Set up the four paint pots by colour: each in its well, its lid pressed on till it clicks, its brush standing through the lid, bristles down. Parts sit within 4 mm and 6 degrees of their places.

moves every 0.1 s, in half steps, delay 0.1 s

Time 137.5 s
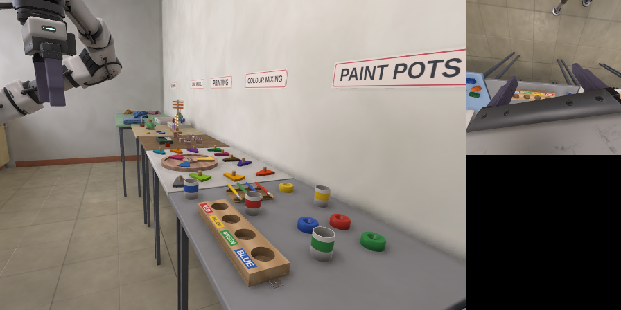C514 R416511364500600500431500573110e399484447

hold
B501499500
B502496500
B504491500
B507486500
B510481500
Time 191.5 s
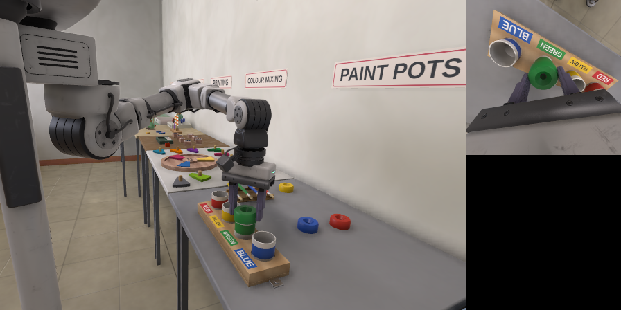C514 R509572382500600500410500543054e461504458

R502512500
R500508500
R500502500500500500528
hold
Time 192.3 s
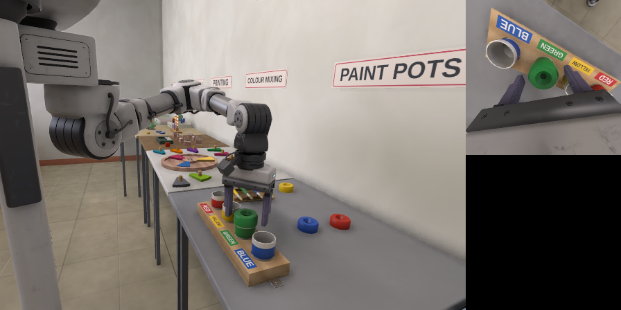C514 R509574382500600500410500543081e462505458

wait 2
R500488500
R502472502
R518458511
R541458521500500500503
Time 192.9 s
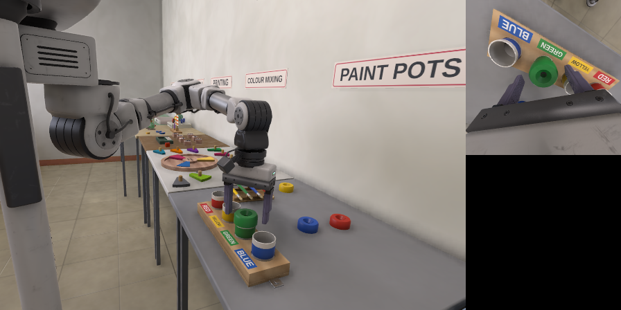C514 R509571382500600500410500543081e461504458

R571480536
R592508546
R603524553
R607528554
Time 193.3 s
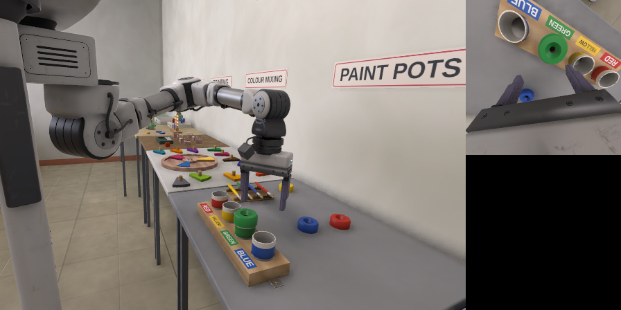C514 R524568390499600500410499543084e465505457

R606528556
R603530553
R592534547
R577536539
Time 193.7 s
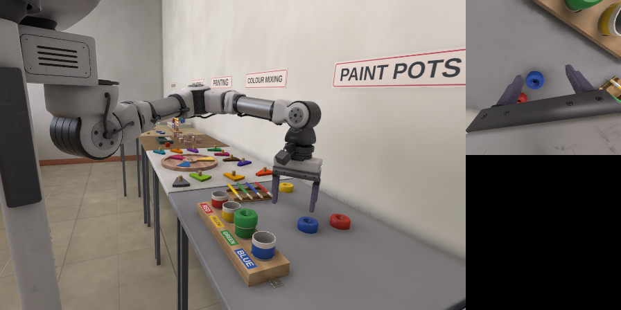C514 R544573401499600500410499543084e473510453

R550536527
R526532514
R510520504
hold
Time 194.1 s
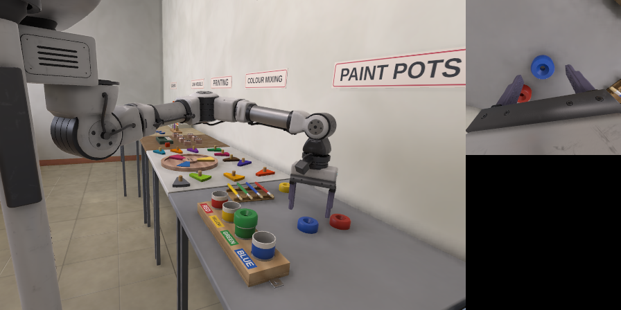C514 R553580406499600500410499543084e476514451

hold
hold
R500510500
R500520502
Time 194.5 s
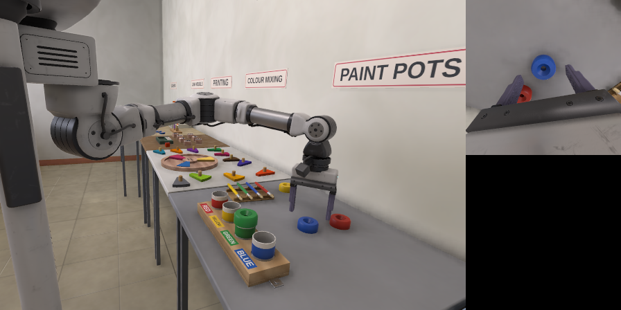C514 R553581406500600500410500543084e476514451

R500532502
R502538500
R500536498
R500528500
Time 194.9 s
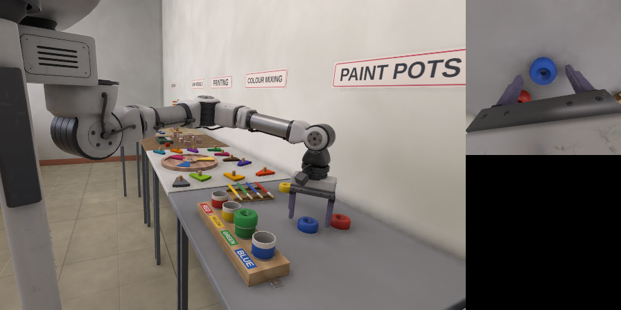C514 R553588406499600500410499543084e477518451

hold
hold
R500500500
R500500500500500500465
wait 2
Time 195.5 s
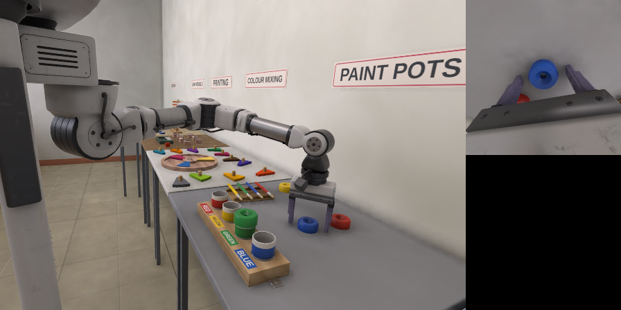C514 R553589406500600500410500543083e477518451

hold
hold
hold
hold
R500500500500500500495
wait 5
R500486498498500500504
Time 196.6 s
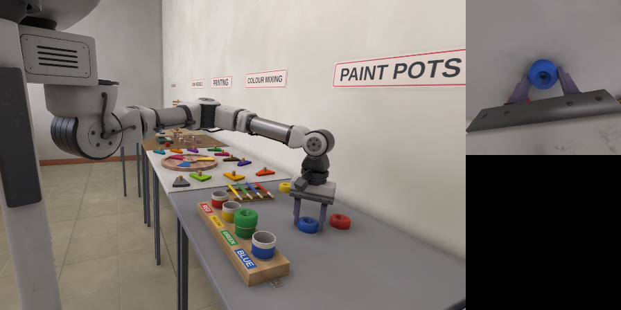C514 R553589406500600500410500543054e477518451

R499470496496500501500
R488450488496500501500
R476440474493500503500
R454444450491500505500
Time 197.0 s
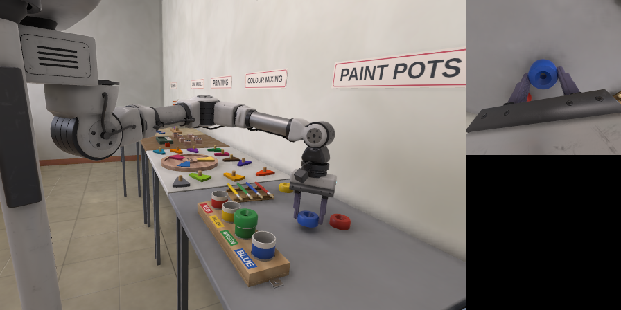C514 R552582404499600498410500543054e476516452

R433456428491500507500
R421466416491500505500
R419468414489500504500
R421470412489500506500
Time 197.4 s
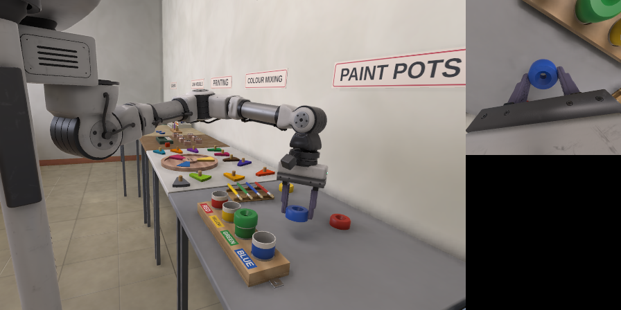C514 R537573388496600491410501543054e472511454

R423470414489500506500
R428476421491500507500
R438482433491500505500
R456494450493500503500
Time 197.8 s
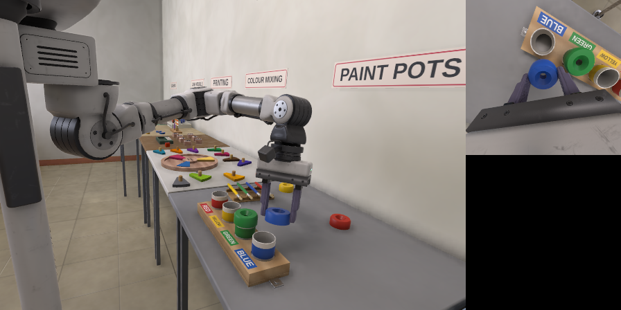C514 R523568372493599485410500543054e473510453

R473502469
R488506486498500502500
hold
hold
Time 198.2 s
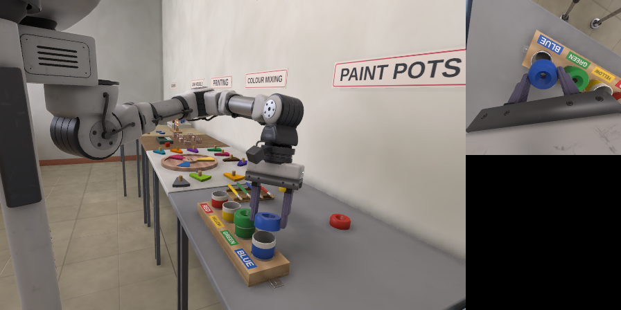C514 R519568368492598483410500543054e473510453

hold
R497506493
R494514487
R492516485
R492514485
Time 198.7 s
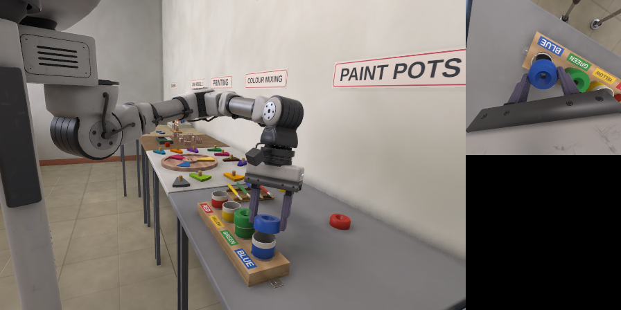C514 R518570367492598483410500543054e474511452

R494508487
R495506491
R497502493
R497502493
